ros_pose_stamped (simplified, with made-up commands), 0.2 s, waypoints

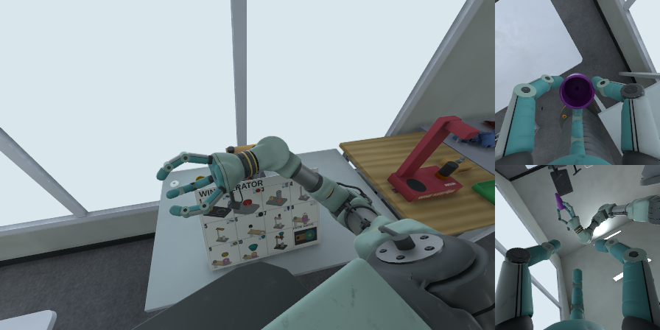R 372 -25 391, 0 100 0, -61 0 79, 60, tips 0 -38 146, 33 19 146, -33 19 147. L 443 442 323, 27 25 -93, 93 -33 18, 47, tips 0 31 146, 28 -16 146, -27 -16 146. Base. Head -29 44. Camera 97 -39 688, 63 -36 -69, -49 -87 0
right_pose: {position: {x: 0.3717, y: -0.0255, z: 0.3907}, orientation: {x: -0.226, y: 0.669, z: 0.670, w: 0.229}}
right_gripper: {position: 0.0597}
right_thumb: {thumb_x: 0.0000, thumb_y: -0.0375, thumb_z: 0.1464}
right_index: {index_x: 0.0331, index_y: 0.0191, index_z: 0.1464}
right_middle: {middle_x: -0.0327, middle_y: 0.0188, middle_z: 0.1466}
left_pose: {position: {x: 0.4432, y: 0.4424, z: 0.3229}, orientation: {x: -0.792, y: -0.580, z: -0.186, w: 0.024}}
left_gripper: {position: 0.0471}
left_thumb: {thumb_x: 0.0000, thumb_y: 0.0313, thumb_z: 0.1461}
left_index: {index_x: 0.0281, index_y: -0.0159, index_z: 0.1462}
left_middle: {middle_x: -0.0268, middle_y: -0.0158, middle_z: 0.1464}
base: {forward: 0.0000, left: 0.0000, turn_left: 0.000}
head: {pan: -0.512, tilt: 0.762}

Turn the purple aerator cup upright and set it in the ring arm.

right_pose: {position: {x: 0.3716, y: -0.0253, z: 0.3907}, orientation: {x: -0.226, y: 0.671, z: 0.668, w: 0.231}}
right_gripper: {position: 0.0594}
right_thumb: {thumb_x: 0.0000, thumb_y: -0.0378, thumb_z: 0.1462}
right_index: {index_x: 0.0334, index_y: 0.0194, index_z: 0.1463}
right_middle: {middle_x: -0.0328, middle_y: 0.0189, middle_z: 0.1465}
left_pose: {position: {x: 0.4430, y: 0.4428, z: 0.3236}, orientation: {x: -0.791, y: -0.582, z: -0.185, w: 0.024}}
left_gripper: {position: 0.0327}
left_thumb: {thumb_x: 0.0000, thumb_y: 0.0162, thumb_z: 0.1407}
left_index: {index_x: 0.0106, index_y: -0.0034, index_z: 0.1391}
left_middle: {middle_x: -0.0084, middle_y: -0.0043, middle_z: 0.1380}
base: {forward: -0.0001, left: 0.0000, turn_left: -0.053}
head: {pan: -0.509, tilt: 0.762}
